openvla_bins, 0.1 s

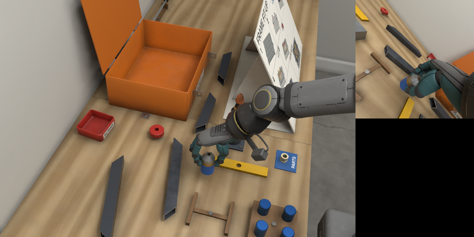R 70 95 859, -2 70 71, -98 -17 13, 24, tips 13 22 105, 20 59 105, 5 58 106. Base. Camera 1608, 3 -70 -71

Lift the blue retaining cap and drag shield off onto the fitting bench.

128 132 132 128 128 128 29 128 128 128 128 128 128 128 128 128 128 128 128
